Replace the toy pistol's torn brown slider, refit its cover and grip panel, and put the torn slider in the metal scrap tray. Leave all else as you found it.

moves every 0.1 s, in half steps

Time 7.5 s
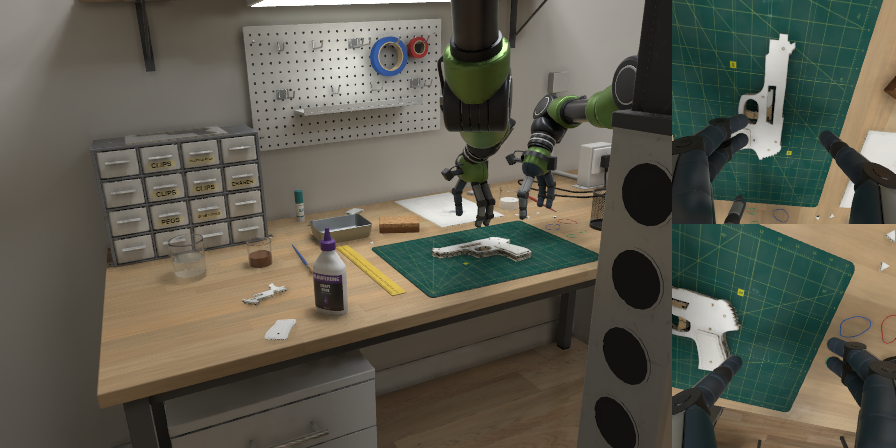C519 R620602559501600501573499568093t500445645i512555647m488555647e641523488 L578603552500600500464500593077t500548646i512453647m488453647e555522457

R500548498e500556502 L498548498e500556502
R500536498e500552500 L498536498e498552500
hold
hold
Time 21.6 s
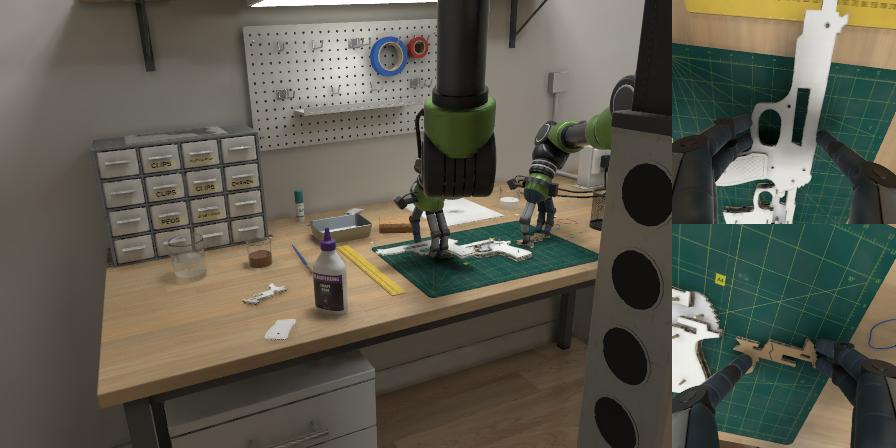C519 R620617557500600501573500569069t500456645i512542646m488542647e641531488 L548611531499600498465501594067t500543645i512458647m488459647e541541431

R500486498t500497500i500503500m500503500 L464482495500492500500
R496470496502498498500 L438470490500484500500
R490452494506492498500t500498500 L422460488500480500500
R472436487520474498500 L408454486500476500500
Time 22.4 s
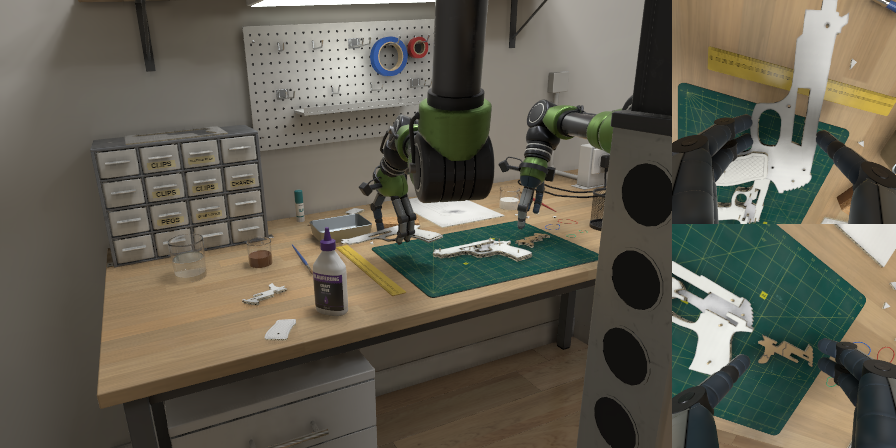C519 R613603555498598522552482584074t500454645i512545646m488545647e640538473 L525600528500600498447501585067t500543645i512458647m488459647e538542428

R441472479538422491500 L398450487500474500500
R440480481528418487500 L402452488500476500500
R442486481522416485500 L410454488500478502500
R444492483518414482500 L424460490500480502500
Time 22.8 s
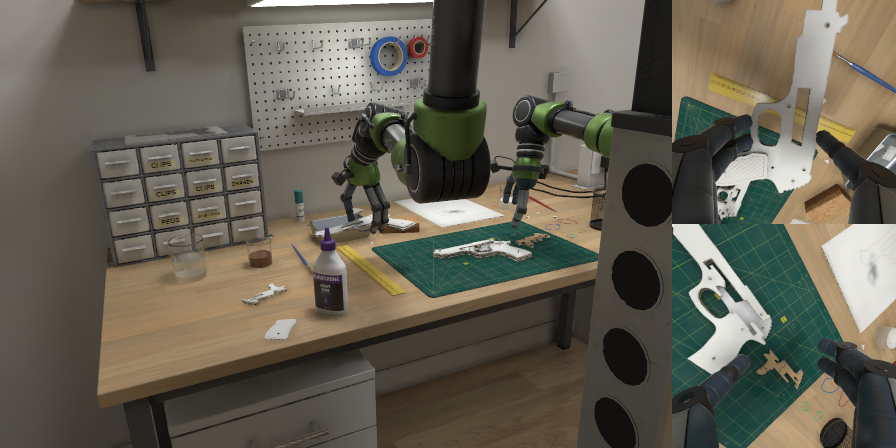C519 R603600553490592537511464592074t500454645i512545646m488545647e638539466 L510593527500600498436501577067t500543645i512458647m488459647e536541429

R446494483514414480500 L442468491500484502500
R446496483513414478500 L462480493
R446496483511414478500
R446498483509414478500
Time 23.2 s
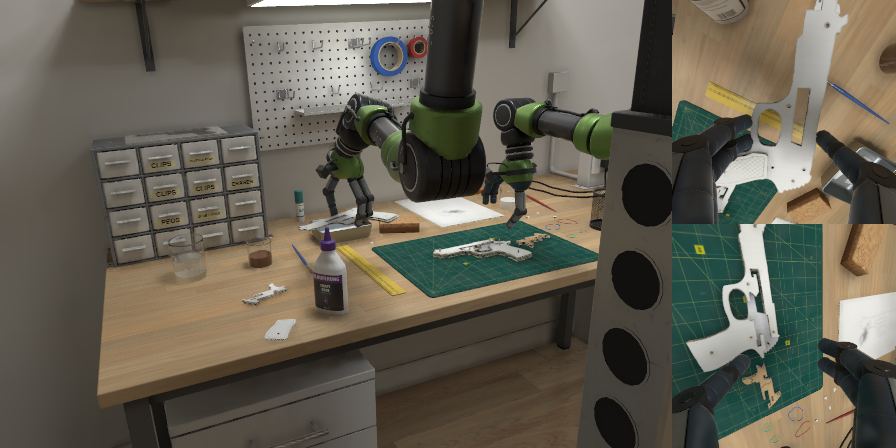C519 R594599550482591538465458584074t500454645i512545646m488545647e635539466 L502589526500600498431501573067t500543645i512458647m488459647e535541430

R448498485509414478500
R446498485507414476500
R446498485505414476500
R442498485503414474500
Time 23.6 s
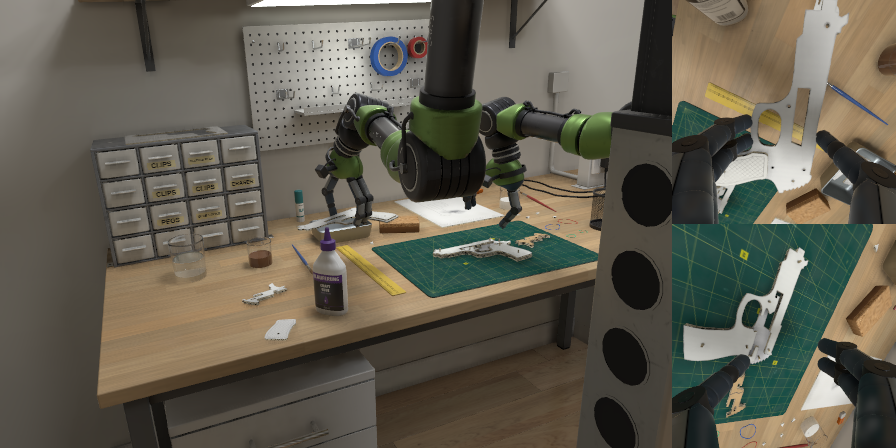C519 R586599548477592532427462556074t500454645i512545646m488545647e631539466 L502589526500600498431501573067t500543645i512458647m488459647e535541430

R442500485499414472500
R438502484493416470500
R436504484489418468500
R432510484481420464500
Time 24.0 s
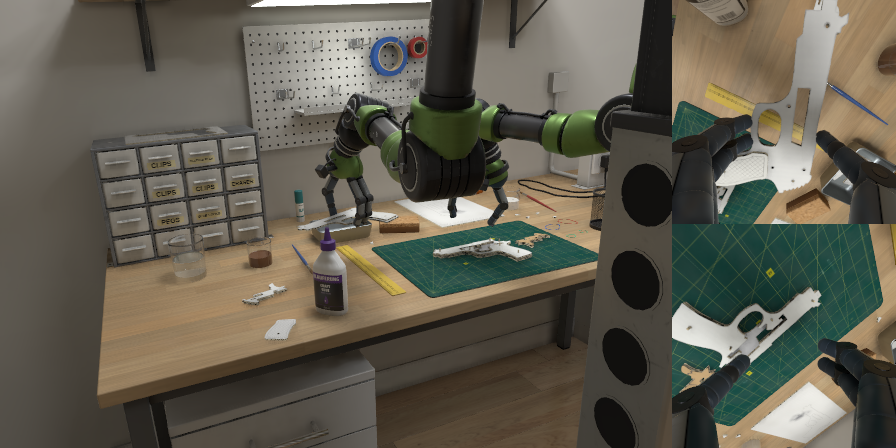C519 R576600546480596520404476517074t500454645i512545646m488545647e625536470 L502589526500600498431501573067t500543645i512458647m488459647e535541430

R430514482477424461500
R428526482479424463500
R428534480483424470500
R434544480489426480500
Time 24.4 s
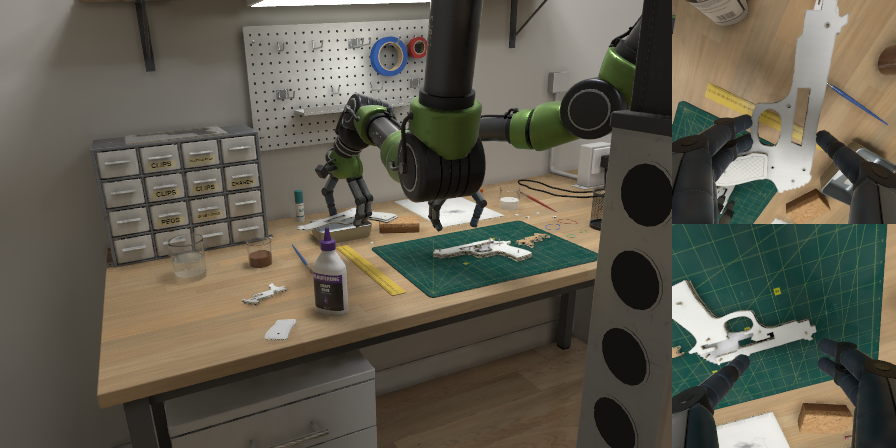C519 R566603543495600503403496478074t500454645i512545646m488545647e611529477 L502589526500600498431501573067t500543645i512458647m488459647e535541430

R444544483494432490500
R464532487498452498500
R482518492
hold
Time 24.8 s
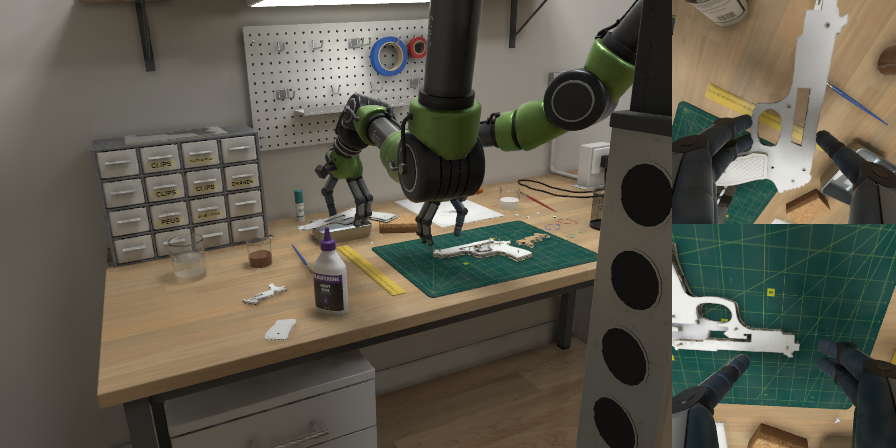C519 R558609540499600499413499450074t500454645i512545646m488545647e606526478 L502589525500600498431501573067t500543645i512458647m488459647e535541430

L502498500
hold
R500498500500500500500
hold
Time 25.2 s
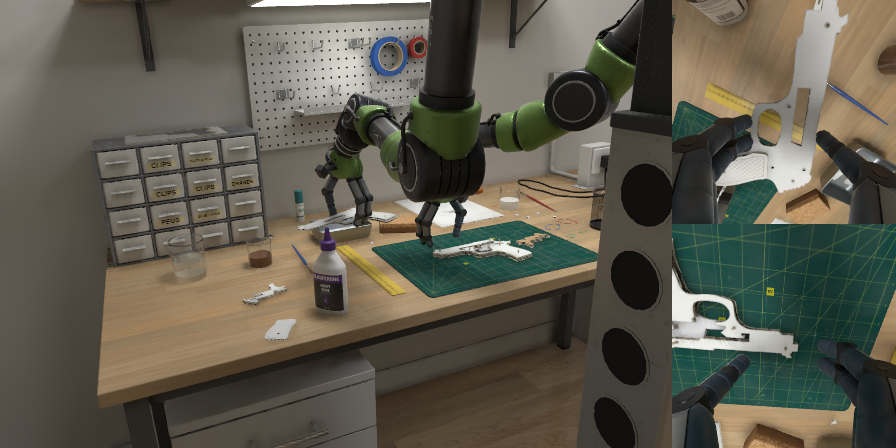C519 R558610540499600499414499449074t500454645i512545646m488545647e606527478 L502589526500600498431501573067t500543645i512458647m488459647e535541430

hold
R502498498
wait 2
R504500498 L504498498
R506500498
hold
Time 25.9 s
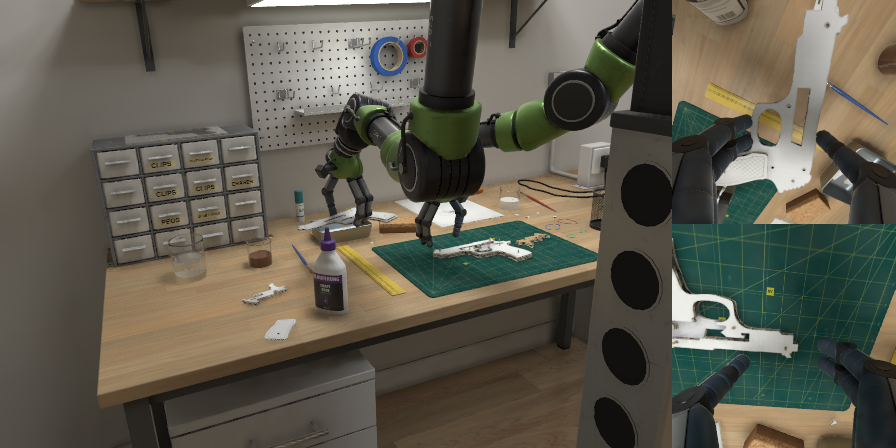C519 R558610540499600499414499449074t500454645i512545646m488545647e606526478 L502589526500600498431501573067t500543645i512458647m488459647e535541430

L504498500
hold
hold
hold
hold
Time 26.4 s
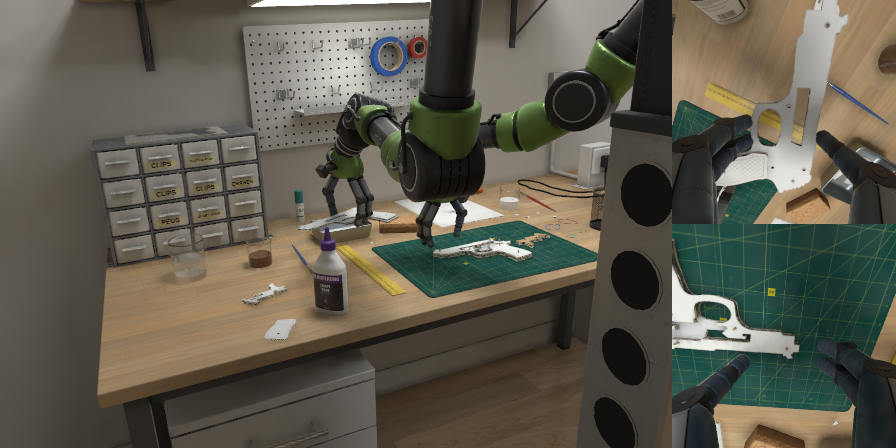C519 R559610540499600499414499449074t500454645i512545646m488545647e606527478 L502589526500600498431501573067t500543645i512458647m488459647e535541430

B501506506
B503517517
B504531530
B505542541
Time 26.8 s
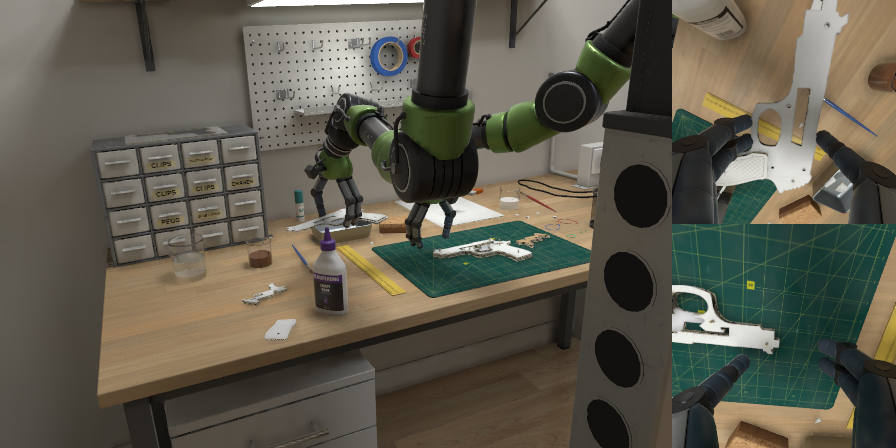C519 R548610538498600499416498445074t500454645i512545646m488545647e597527477 L493588521499600498428500570067t500543645i512458647m488459647e528541427

R488498497 B506551551
L493500493500500498500 B507558557
B507561560
B507561561
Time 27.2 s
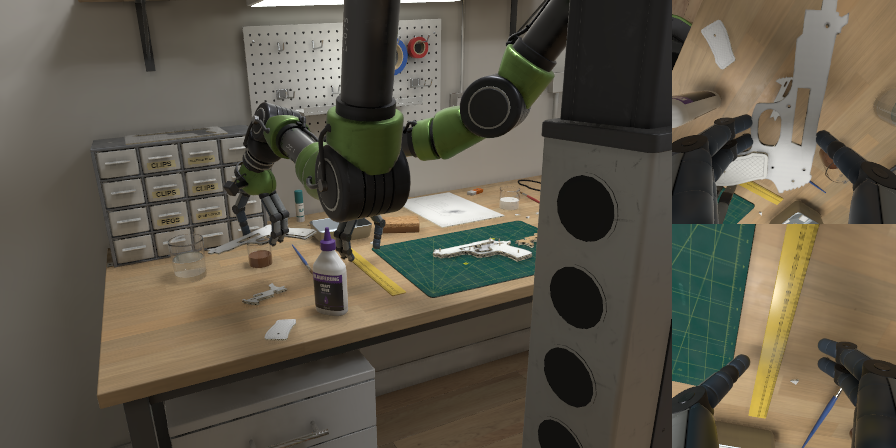C519 R504610525499600499426499433074t500454645i512545646m488545647e563527472 L452589499500600498418501557067t500543645i512458647m488459647e504541412

B506558559
B506553553
B505545545
B505535536
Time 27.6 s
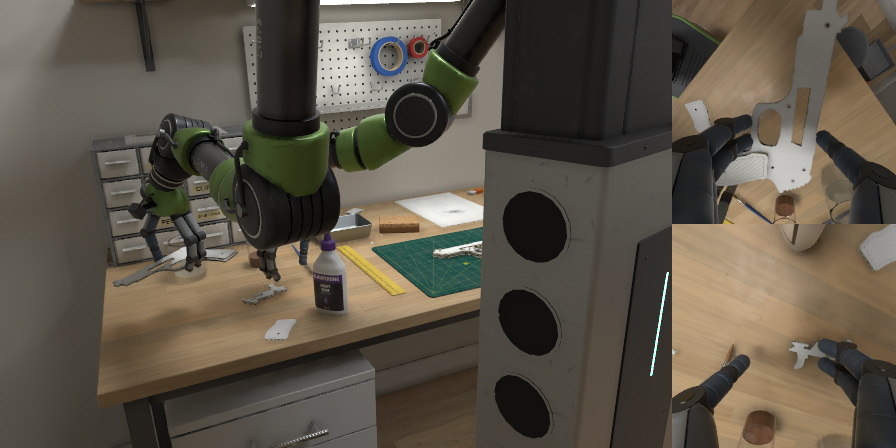C519 R465610504500600499437499422074t500454645i512545646m488545647e532527462 L418589471501600498410502544067t500543645i512458647m488459647e483541393

B503524524
B502511511
hold
hold
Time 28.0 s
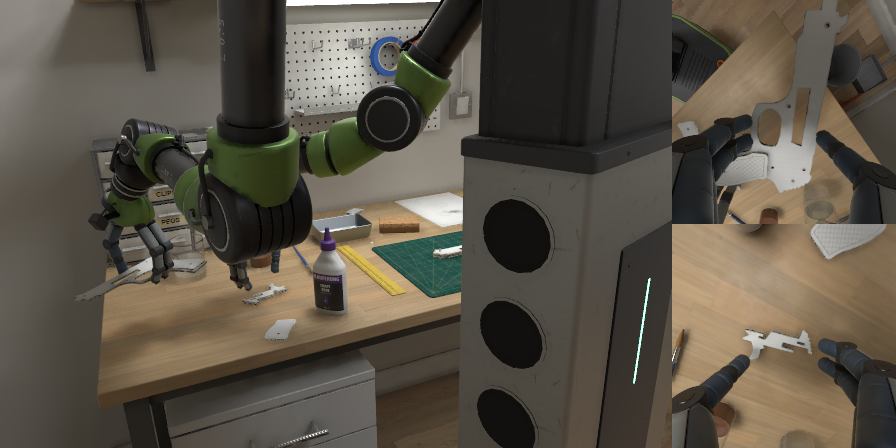C519 R455610498500600499441499419074t500454645i512545646m488545647e524527459 L409589462501600498408501540067t500543645i512458647m488459647e477541387

R504498500 L504498502
hold
hold
hold
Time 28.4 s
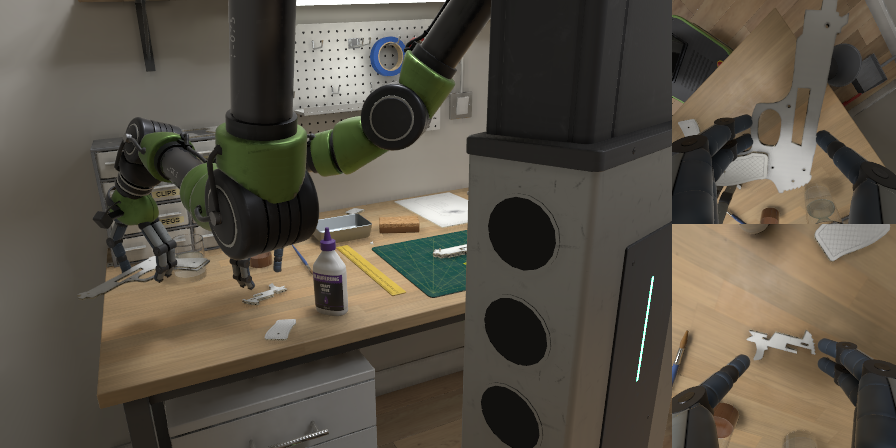C519 R456610498499600499441499419074t500454645i512545646m488545647e524527459 L410589463501600498408501540067t500543645i512458647m488459647e477541388

hold
hold
hold
R504514500
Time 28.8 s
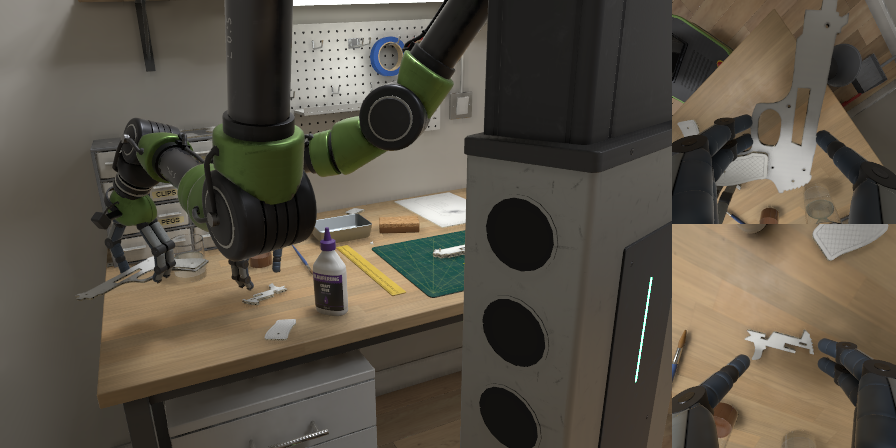C519 R456610498499600499441499419074t500454645i512545646m488545647e524527459 L409589463501600498408501540067t500543645i512458647m488459647e477541387

R503530497500498500500
R503538497
R503536497
R503532499
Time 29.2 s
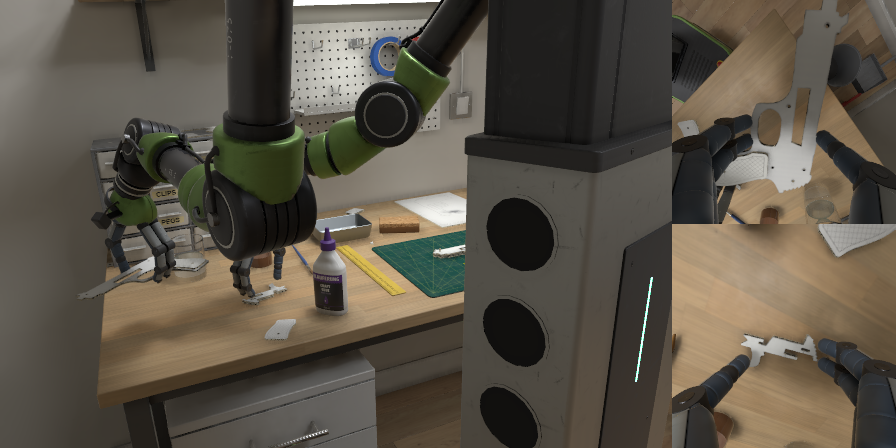C519 R456615498500600499441499419074t500454645i512545646m488545647e522525459 L409589462501600498408501540067t500543645i512458647m488459647e477541387

R503526499
R503516499
hold
R503502499
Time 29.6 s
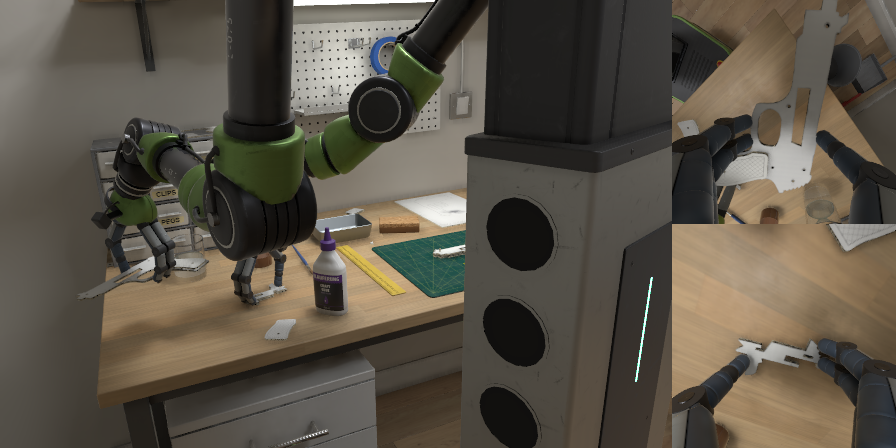C519 R456618498500600499441499419074t500454645i512545646m488545647e520523460 L409589463501600498408501540067t500543645i512458647m488459647e477541387

hold
Ri500491500m500492500
Rt500502500i500498500m500498500
Rt500507500i500496500m500496500
hold
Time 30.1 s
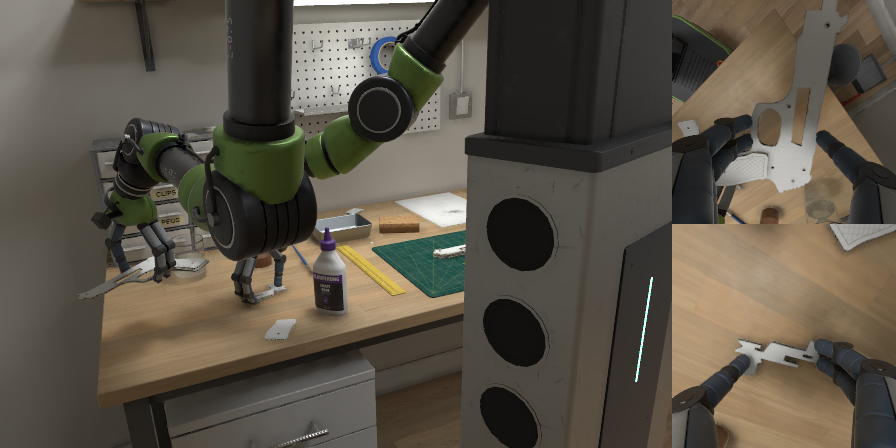C519 R456618498499600499441499419070t500455645i512541646m488543647e519523460 L409589462501600498408501540067t500543645i512458647m488459647e477541387

Rt500508500i500497500m500495500
Rt500508500i500496500m500494500
Rt500508499i500494499m500492499
Rt500507499i500494499m500492499
R503498499t500508499
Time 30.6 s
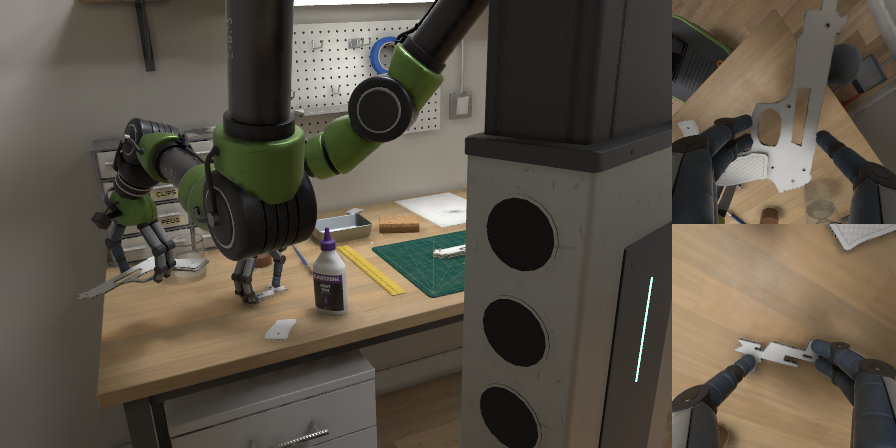C519 R456618498500600499441499419062t500460645i512537646m488541646e519523460 L409589462501600498408501540067t500543645i512458647m488459647e477541387

R503492499t500509499i500495500m500491499
R503480499t500510499i500494500m500490499
R503466499
R503456499
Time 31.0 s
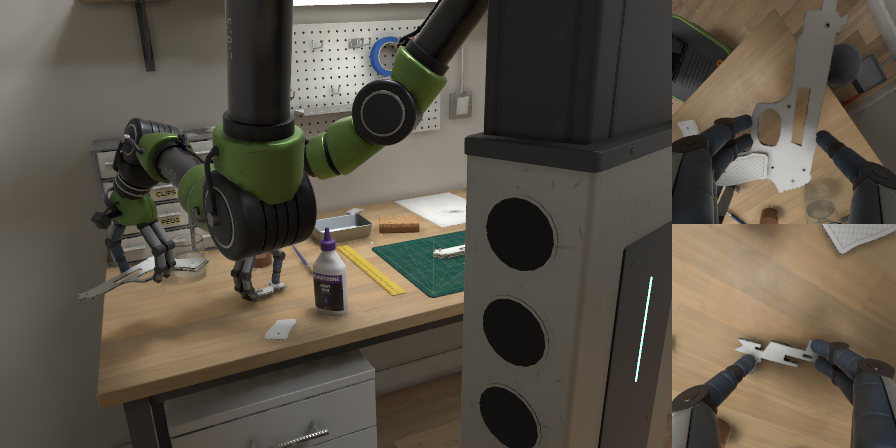C519 R456615498500600499441499419062t500460645i512537647m488541646e521525460 L409589463501600498408501540067t500543645i512458647m488459647e477541387

R503452499
R503460499
hold
R503488499
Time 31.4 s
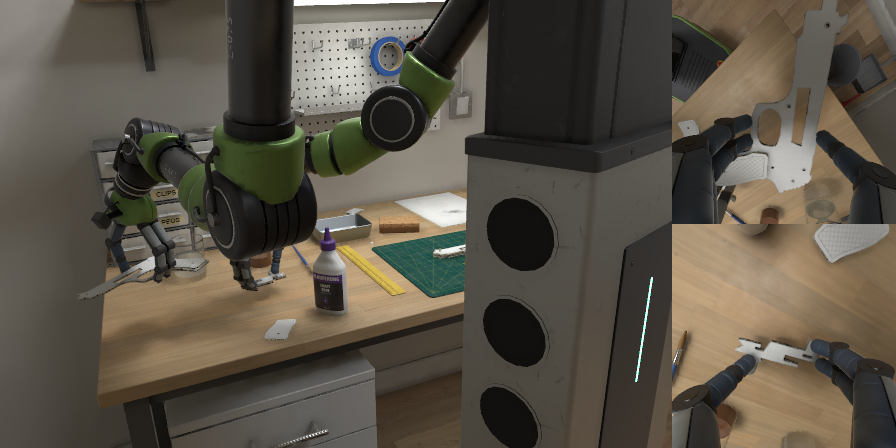C519 R456610498500600499441499419062t500460645i512537647m488541646e524527459 L409589462501600498408501540067t500543645i512458647m488459647e477541387

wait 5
R500498500
hold
hold
hold
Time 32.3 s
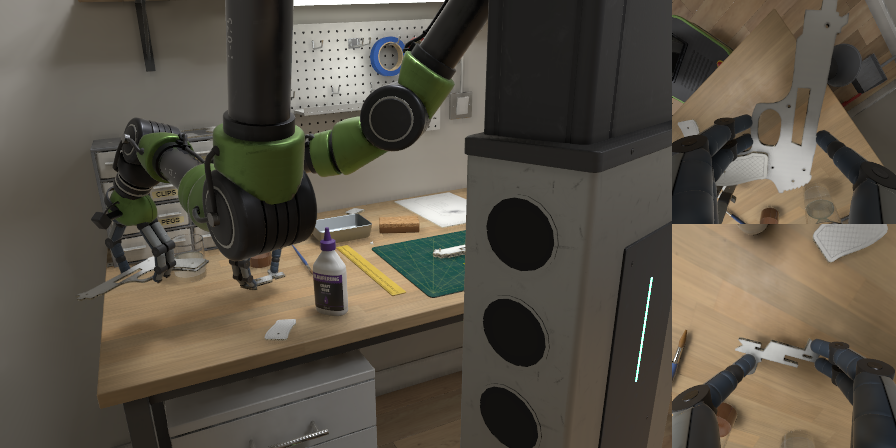C519 R456609498500600499441499419062t500460645i512537647m488541646e524527459 L409589463501600498408501540067t500543645i512458647m488459647e477541387

hold
R503498499 B499495493
B498486479
B497475464
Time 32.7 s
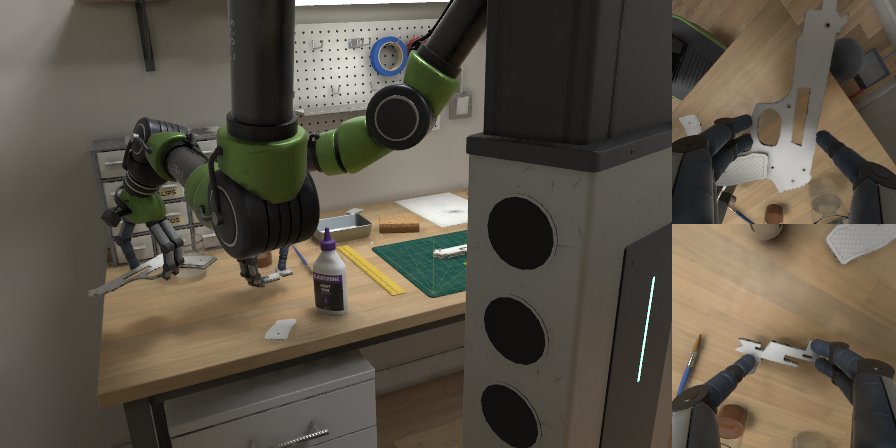C519 R462609502500600499438500421062t500460645i512537647m488541646e528527460 L414589468501600499410502543067t500543645i512458647m488459647e479541390

B495466450
B494459439
R508498501499500502500 B492453431
B491450426
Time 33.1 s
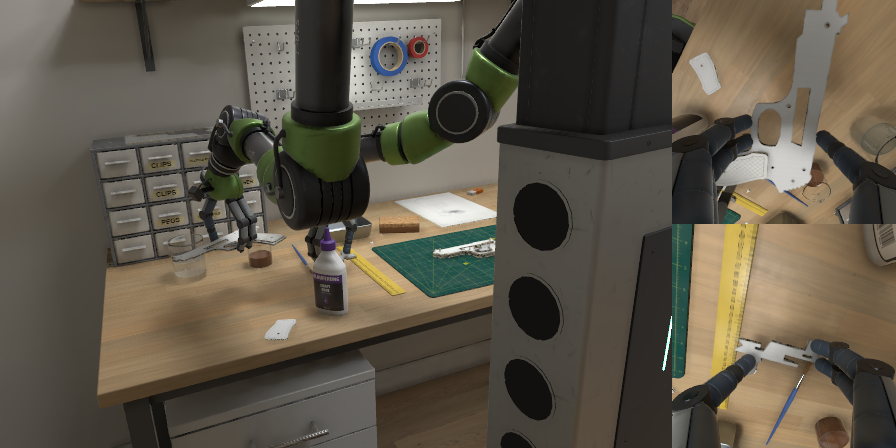C519 R499609524499600499425499433062t500460645i512537647m488541646e554527469 L447589499500600498419501559067t500543645i512458647m488459647e494541408

B491449424
B491451425
B492454431
B493459439
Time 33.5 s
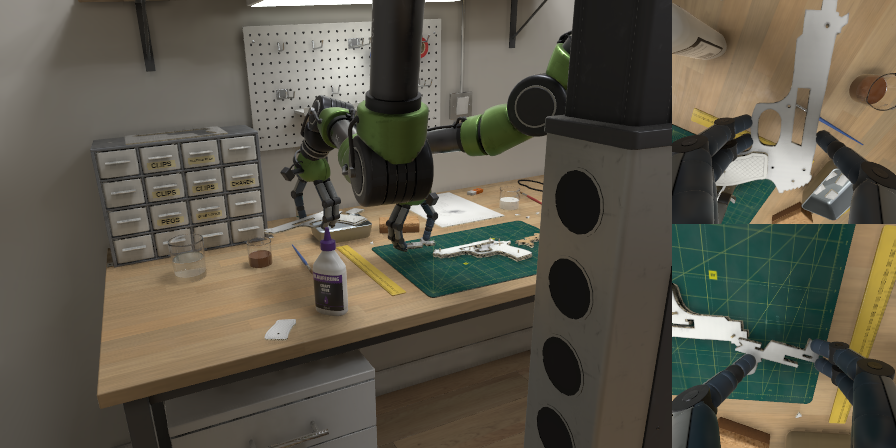C519 R546609538499600499413498450062t500460645i512537647m488541646e588527474 L489589525500600498433501574067t500543645i512458647m488459647e517541427

B495467450
B496476463
B498486478
hold
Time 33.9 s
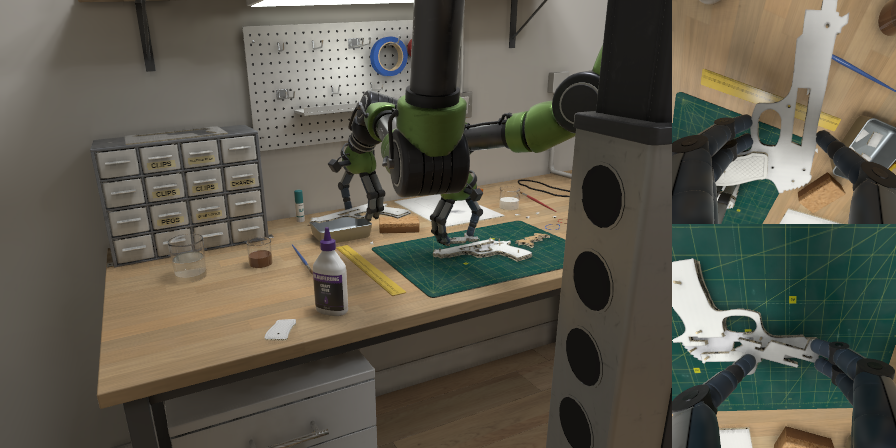C519 R568609542498600499409498459062t500460645i512537647m488541646e607527473 L510588534499600498440501580067t500543645i512458647m488459647e531541435

hold
hold
hold
hold
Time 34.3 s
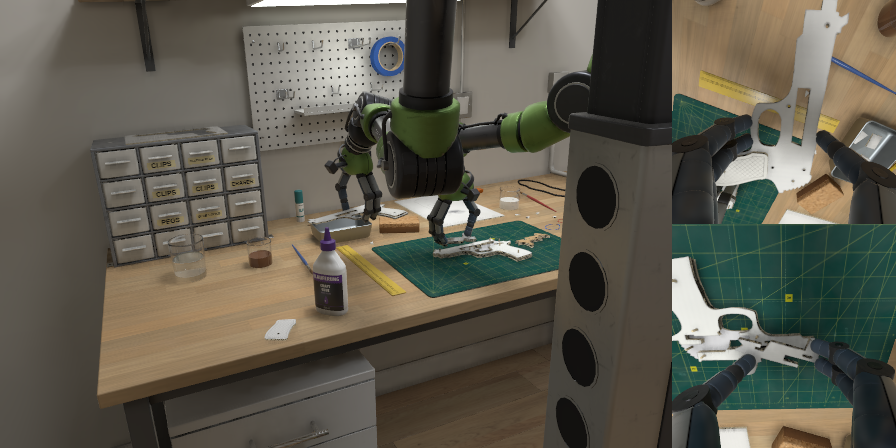C519 R566609542499600499409499459062t500460645i512537647m488541646e607527474 L508589534500600498440501580067t500543645i512458647m488459647e530541435

hold
R512498501500526500500
R516498502500552500500 L504500498
R523498506500576500500 L516510499500504500500
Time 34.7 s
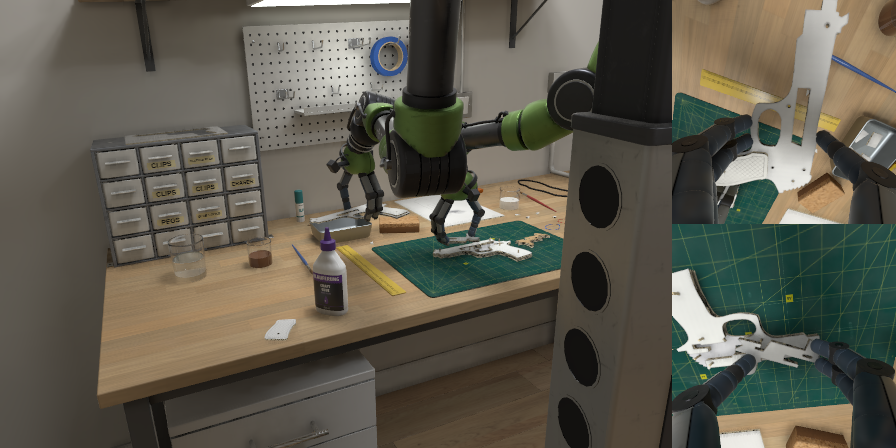C519 R568609542498600500404498473062t500460645i512537647m488541646e606526475 L509589534500600498440501580067t500543645i512458647m488459647e531541435

R527498508500586500500 L536520497500508500500
R531496507500590498500 L564534494500512500500
R533496507498592498500 L584544492500516500500
R533496507498592498500 L598552493500520500500
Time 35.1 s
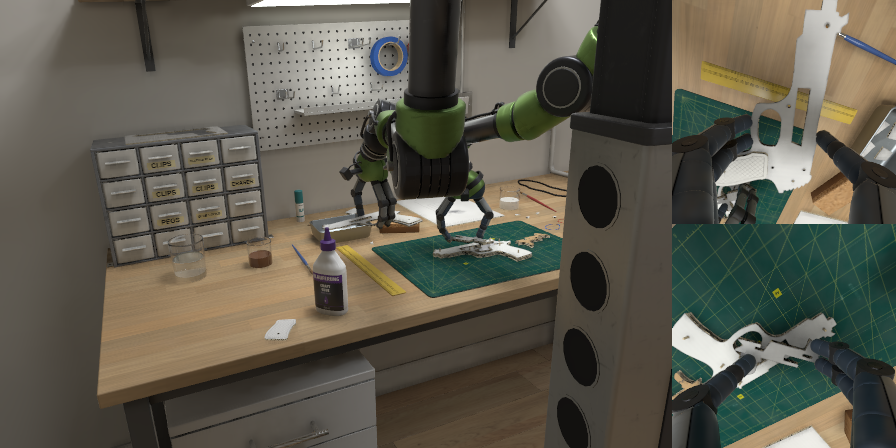C519 R572609543499600500402499521062t500460645i512537647m488541646e605521482 L518594533499600498446501584067t500543645i512458647m488459647e532541434

R531496505498594500500 L602556492500522500500
R531496505500594500500 L604556492502522500500
R531496505500594500500 L604558490502522500500
R531496507500592500500 L602556492502520500500
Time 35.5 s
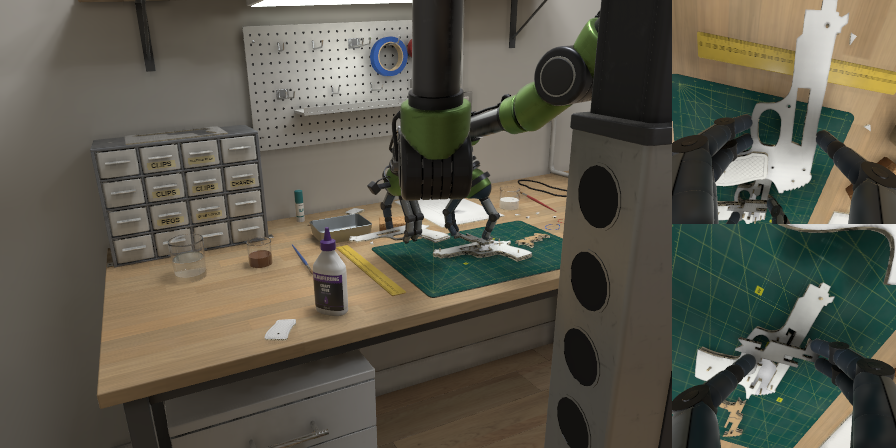C519 R577609545499600501425499566062t500460645i512537647m488541646e606517489 L534603533499600498456501590067t500543645i512458647m488459647e534542432

R533496507498592500500 L596552493500520500500
R533498507498592500500 L582544494500516500500
R531498505498592500500 L564534494500512498500
R531498505500594500500 L540520494500508498500
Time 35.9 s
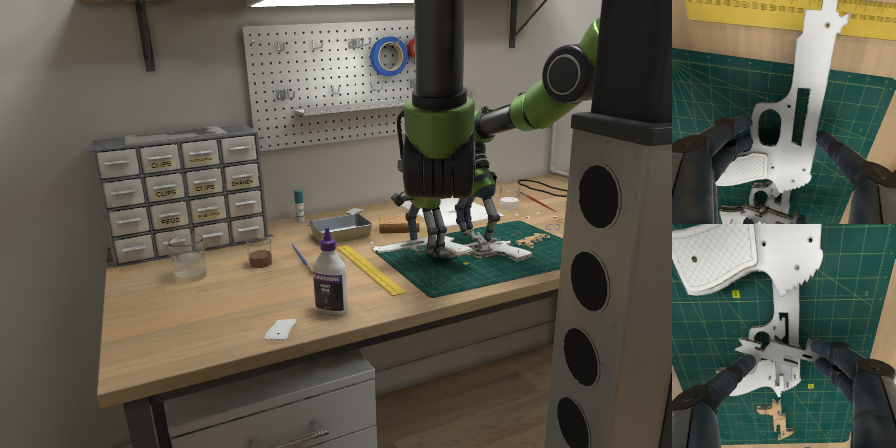C519 R581609546499600501465499594062t500460645i512537647m488541646e611517492 L547610532498600498464501593067t500543645i512458647m488459647e535541433

R531496505500594500500 L520510496
R531496505500594500500
R531496505500592502500
R529498505500592502500
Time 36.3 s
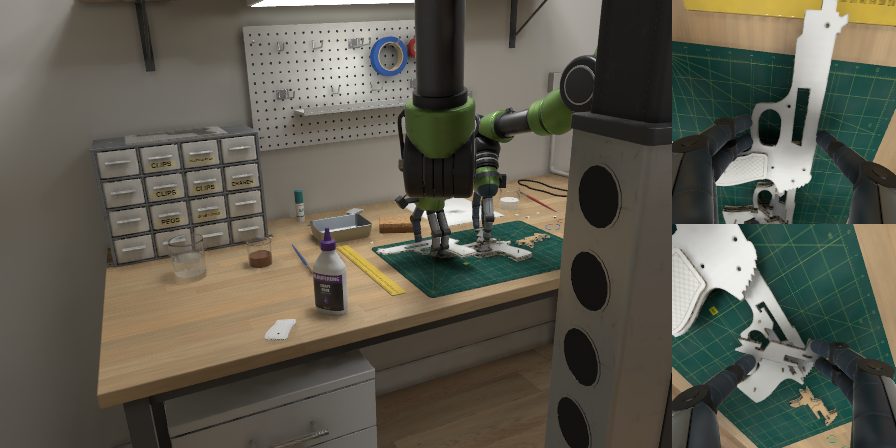C519 R586609548500600501515499599062t500460645i512537647m488541646e618521490 L548611532499600498465501594067t500543645i512458647m488459647e536541433

R529498505500592502500
R528498503500592502500
R528500503500590502500
R524510504500574502500
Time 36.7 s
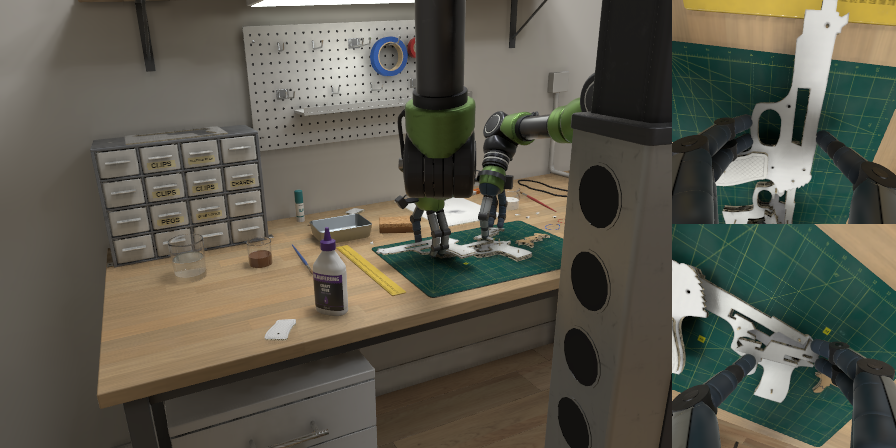C519 R590609549500600501560499580062t500460645i512537647m488541646e626527484 L548611532499600498465501594067t500543645i512458647m488459647e536541433

R518518502500554500500
R512518501500532500500
hold
hold
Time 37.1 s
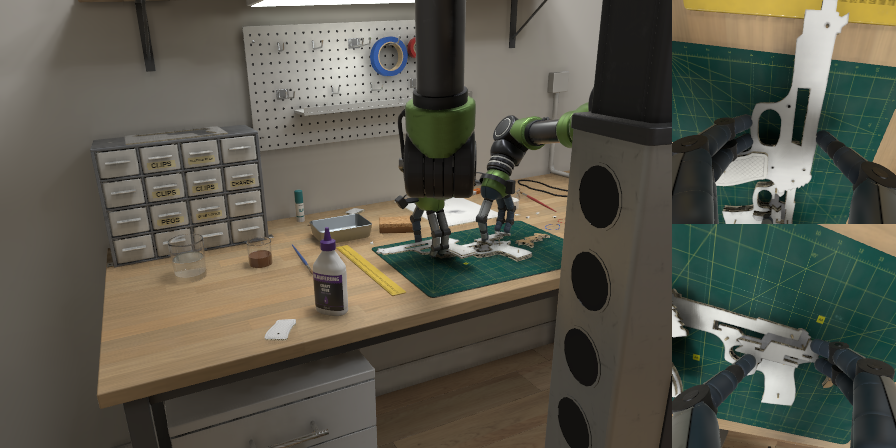C519 R592612549500600501574499567062t500460645i512537647m488541646e628530481 L548611532499600498465501594067t500543645i512458647m488459647e536541433

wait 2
R500498498
hold
R498498498
L498498498
R498498498
hold
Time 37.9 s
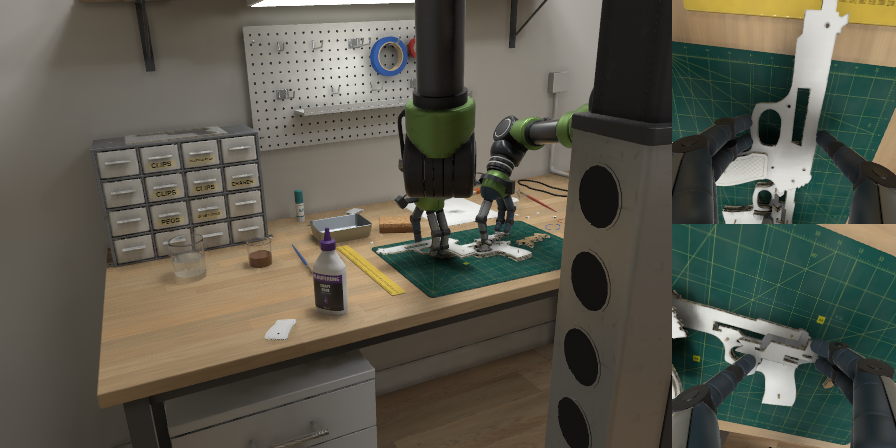C519 R592612549500600501574499567062t500460645i512537647m488541646e628530481 L548611532499600498465501594067t500543645i512458647m488459647e536541433

hold
hold
R496500500502500500500
R494502501
R494504501
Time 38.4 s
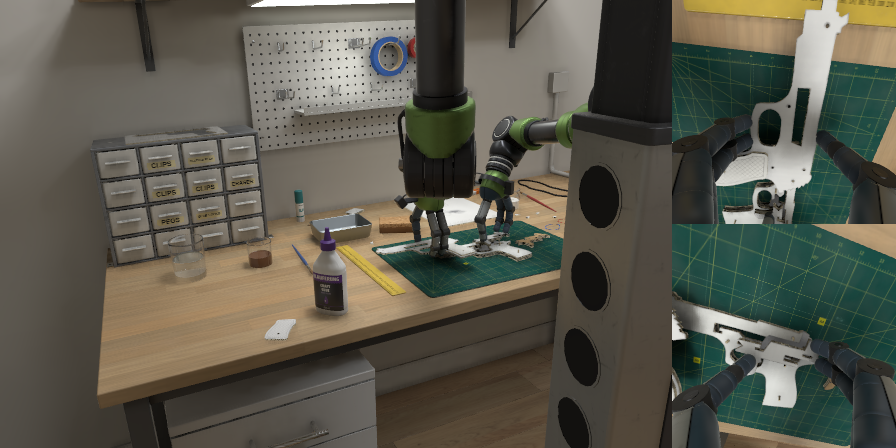C519 R591612549500600502574499567062t500460645i512537647m488541646e628530481 L548611532499600498465501594067t500543645i512458647m488459647e536541433

R496508498502502500500
R498510498
R500512496
R502510496
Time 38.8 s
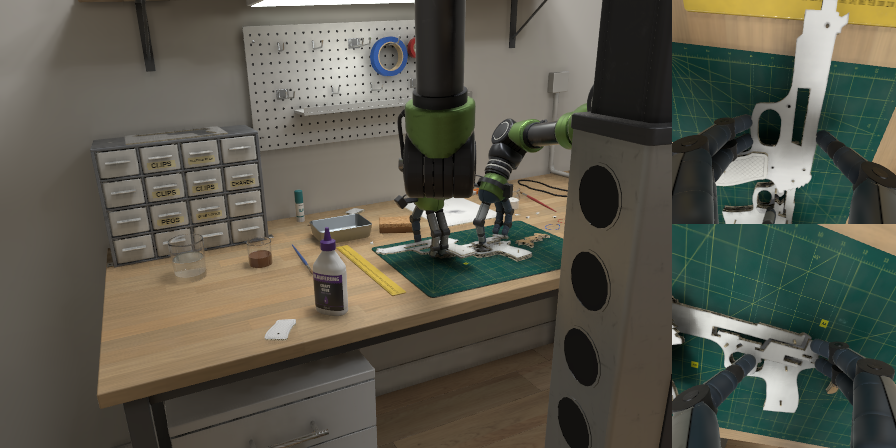C519 R591614549500600502575498567062t500460645i512537647m488541646e628529481 L548611532499600498465501594067t500543645i512458647m488459647e536541433

R502508498
R500508500
R500506500
R500504498
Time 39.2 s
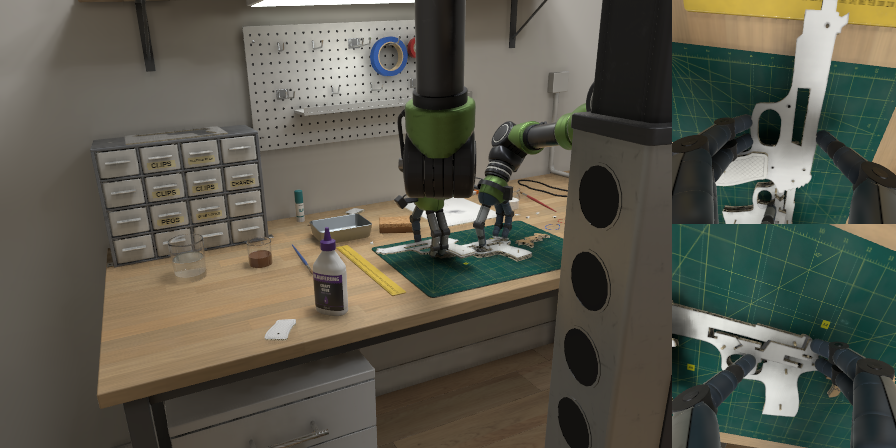C519 R591615549500600502575498566062t500460645i512537647m488541646e628529482 L548611532499600498465501594067t500543645i512458647m488459647e536541433

hold
hold
R500502498
R500504498
R500504498
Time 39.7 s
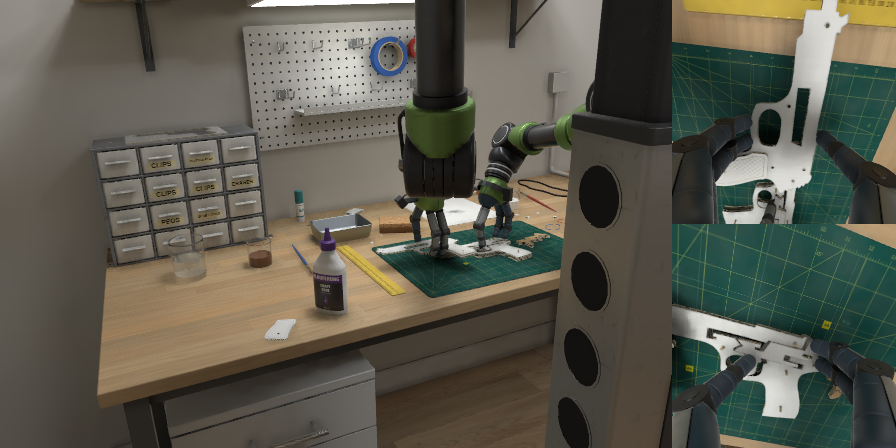C519 R591616549500600502575498567062t500460645i512537647m488541646e627529482 L548611532499600498465501594067t500543645i512458647m488459647e536541433

R498502498
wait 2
Rt500507499i500497499m500493499
Rt500501500i500501500m500497500
Rt500497500i500505500m500500501
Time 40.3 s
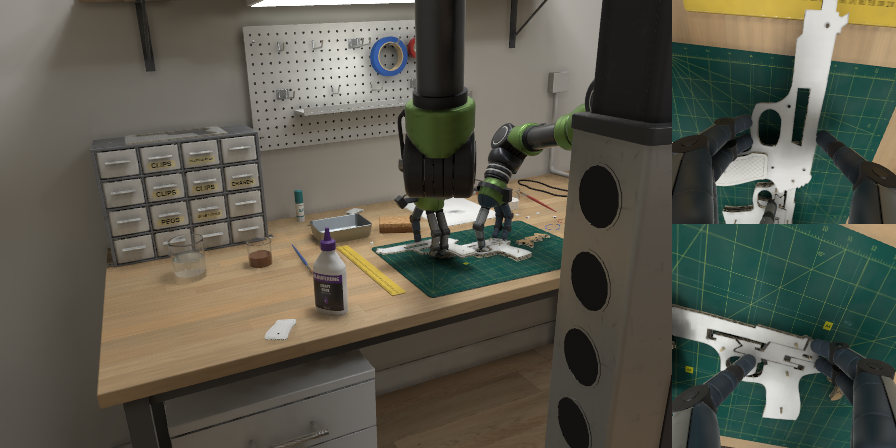C519 R590616549500600502575498567062t500460645i512537646m488541646e627529483 L548611532499600498465501594067t500543645i512458647m488459647e536541433

Ri500505500m500501500
Rt500496500m500501500
hold
hold
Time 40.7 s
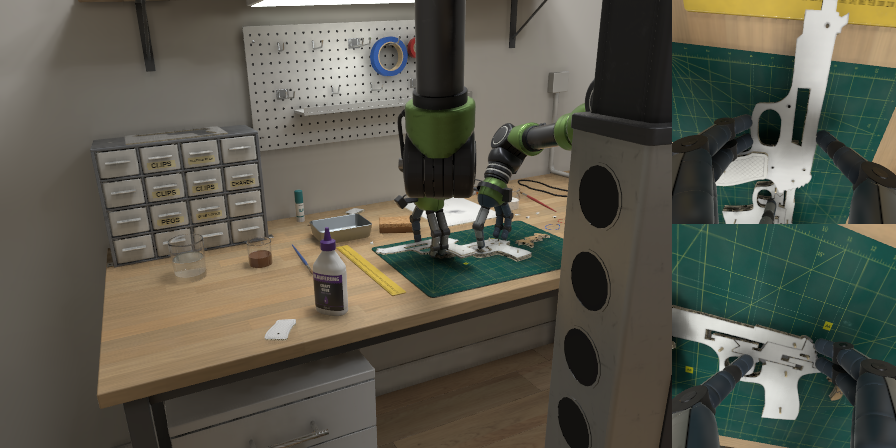C519 R590616549500600502575498567068t500457645i512541646m488542647e627528483 L548611532499600498465501594067t500543645i512458647m488459647e536541433

hold
R500494496t500499501
R502486498t500496501i500504500m500503500
R506470497
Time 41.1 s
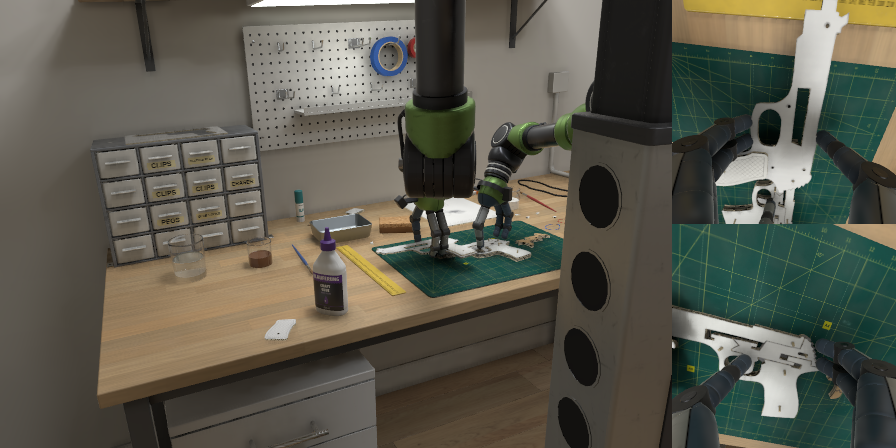C519 R590615549500600502575498567072t500454646i512543646m488543647e627529482 L548611532499600498465501594067t500543645i512458647m488459647e536541433

R518456502t500498500i500503500
R555456513500498500500
R595464525
R630478534498498498500
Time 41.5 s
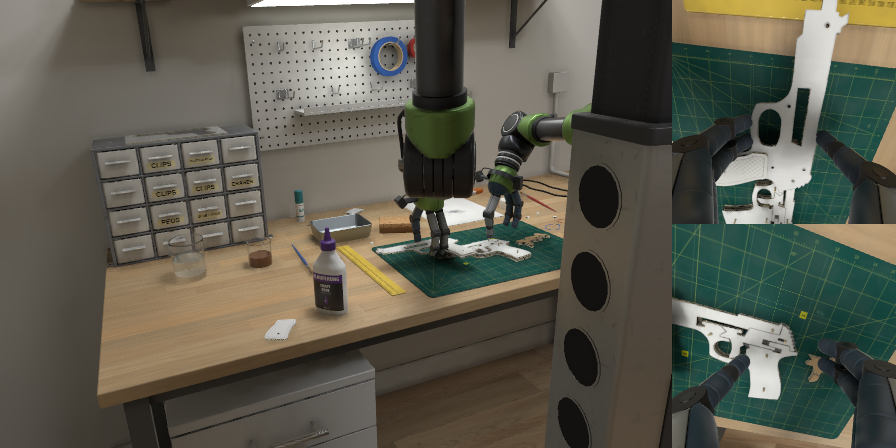C519 R599609552500600503574498567074t500453646i512545646m488545647e630530481 L548611532499600498465501594067t500543645i512458647m488459647e536541433

R642488537
R626494532
R599496525
R559498513
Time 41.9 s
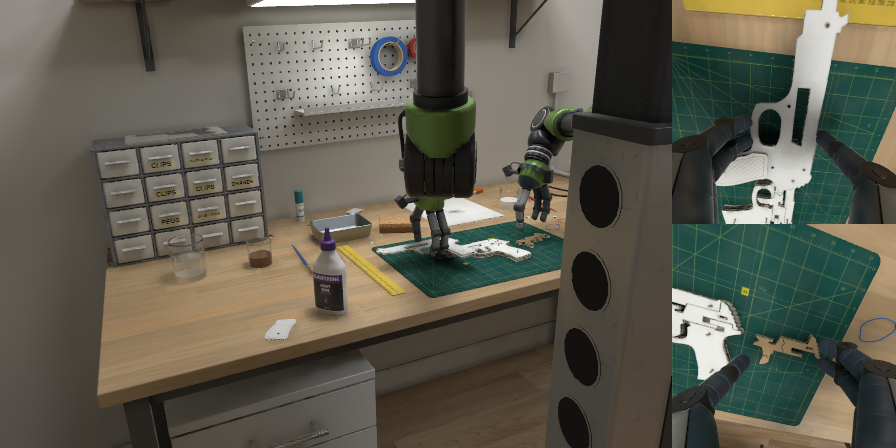C519 R618608557500600501574499567074t500453646i512545646m488545647e637528485 L548611532499600498465501594067t500543645i512458647m488459647e536541433

hold
R510498501
hold
hold
hold
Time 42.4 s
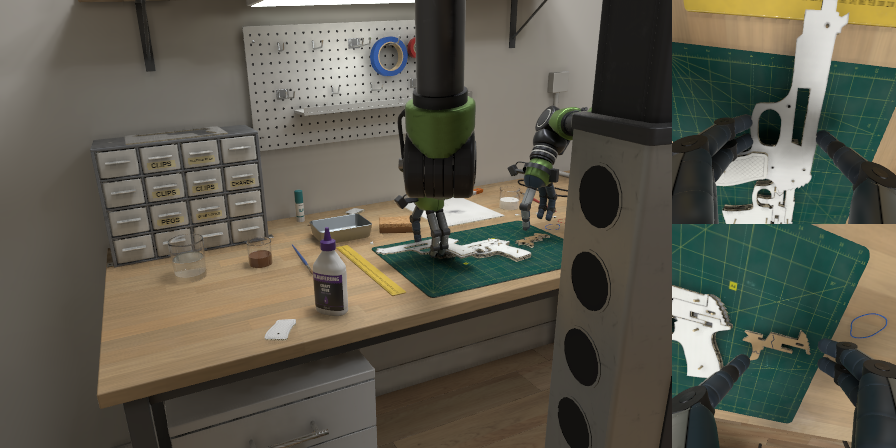C519 R621608558501600502574498567074t500453646i512545646m488545647e639528486 L548611532499600498465501594067t500543645i512458647m488459647e536541433

L521500506
L543500512
L572500523
L593500529
